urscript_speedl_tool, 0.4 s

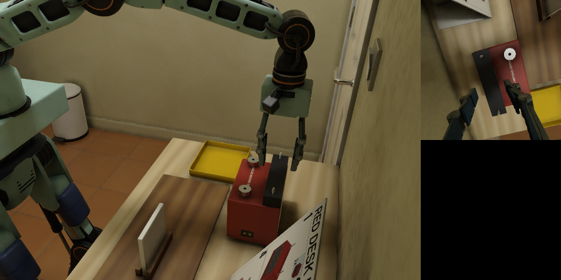R 154 467 676, 0 100 0, -96 0 29, 58. Base. Camera 660, 0 53 85, 100 0 0

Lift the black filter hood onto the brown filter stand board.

speedl(in_tool([0.002, -0.002, 0.046, 0.00, 0.00, -0.02]), a=5)
rq_move(147)
set_base([0.000, 0.000, 0.000])
